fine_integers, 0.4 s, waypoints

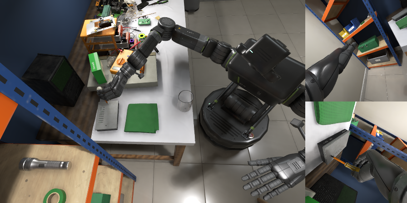R 759 -437 884, 76 -58 -29, 57 81 -11, 14, tips 16 31 124, 21 59 125, 3 60 124, -12 59 121, -27 58 110. L 558 226 879, 39 -14 -91, -85 31 -42, 30, tips 56 -104 75, 27 -144 97, 5 -154 101, -18 -145 98, -39 -121 88. Camera 847 72 1530, -30 -42 -86, -74 67 -7
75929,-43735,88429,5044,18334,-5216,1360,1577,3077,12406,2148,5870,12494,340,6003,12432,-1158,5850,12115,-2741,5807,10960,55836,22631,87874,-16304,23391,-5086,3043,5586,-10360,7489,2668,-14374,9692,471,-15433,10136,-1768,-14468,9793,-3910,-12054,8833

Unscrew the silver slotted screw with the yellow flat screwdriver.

75981,-43850,88461,5264,18504,-5385,0,2130,7458,10013,1957,3256,11106,409,5086,12018,-1112,5335,11913,-2735,5804,10962,55844,22634,87891,-16300,23388,-5095,3052,5548,-10348,7417,2691,-14359,9674,471,-15536,10046,-1774,-14463,9799,-3956,-12284,8520
